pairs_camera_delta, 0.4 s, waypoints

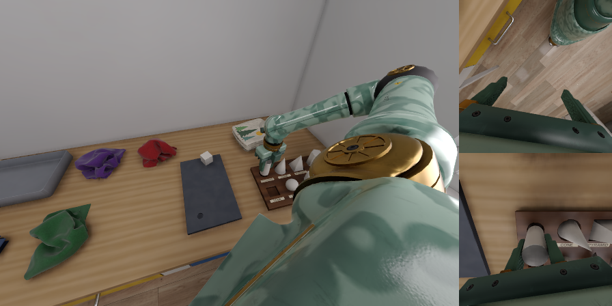R 157 57 679, -1 70 72, 89 -33 32, 37. L -424 435 141, 0 70 71, 73 48 -48, 110. Base. Head -49 46. Camera 598, 0 -70 -72

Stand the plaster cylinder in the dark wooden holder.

R: position x=+0 y=+3 z=+4 grip=-9 | L: position x=+0 y=+0 z=+0 | base forward=+0 left=+0 turn_left=+0.0
